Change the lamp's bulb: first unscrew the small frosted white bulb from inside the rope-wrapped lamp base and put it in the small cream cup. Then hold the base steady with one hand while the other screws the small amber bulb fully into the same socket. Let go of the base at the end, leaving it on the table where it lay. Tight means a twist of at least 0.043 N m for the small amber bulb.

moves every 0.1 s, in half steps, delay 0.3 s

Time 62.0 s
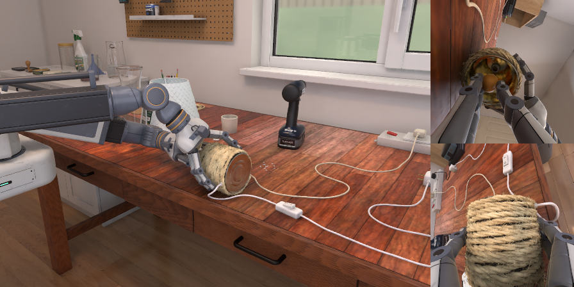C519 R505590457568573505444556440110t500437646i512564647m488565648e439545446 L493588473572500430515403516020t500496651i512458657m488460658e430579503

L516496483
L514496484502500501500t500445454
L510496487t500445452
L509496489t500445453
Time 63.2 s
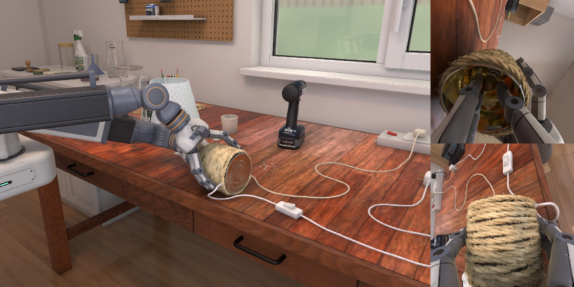C519 R505590457568573505444556440110t500437646i512564647m488564648e439545446 L502587466570502429518403514020t500497651i512458657m488460658e437578498

L501498494508500493500
L500498489519500482500t500445454
L500498485539500463500t500450454
Ri500485502m500481503 L501492478553500445500t500478481i500530492m500546481
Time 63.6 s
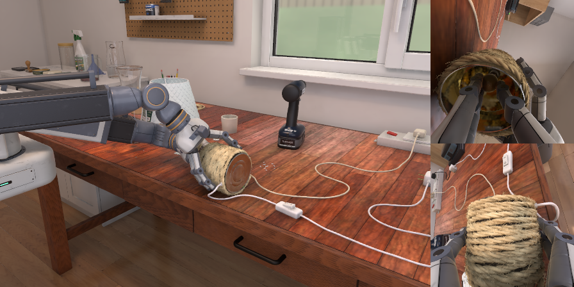C519 R505590457568573505444556440110t500437646i512564647m488565648e439545446 L502587466570503429517402514020t500497651i512458657m488460658e438578498

L499494478564500436500t500486490i500531490m500544480
L496496479564500435500t500488492i500533490m500542480
L496498480565500433500t500487491i500533489m500541479
L494498480565502433500t500488492i500533489
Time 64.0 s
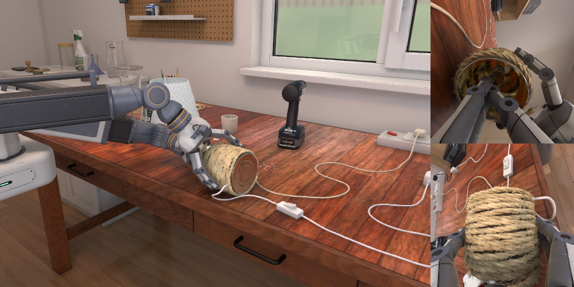C519 R506589456568573505444557440110t500435646i512561648m488562648e440544445 L501589464571506430491402482000t500477642i512479657m488486656e436577496

L496500480565502433500t500489492i500534489m500535481
L496506480566502435500t500489493i500531491m500518490
Ri500481503m500478503 L497512483568504436500i500525494m500497499
L498514486564504441500t500488492i500526494m500489501
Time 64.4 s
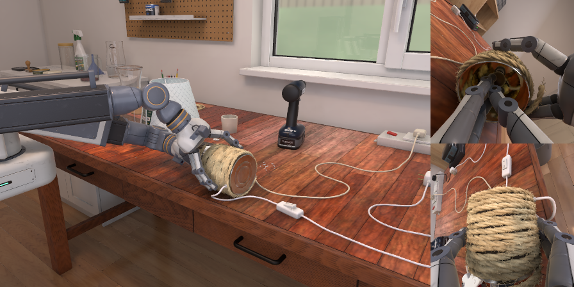C519 R505589456568573505443556440110t500437646i512564648m488565648e440545445 L500590463575507434449441437000t500479644i512482657m488499651e432577492

L500510489541504462500t500491493i500517497m500493499
Li500517497m500494499
Lt500492494i500521496m500496499
Lt500491493i500523496
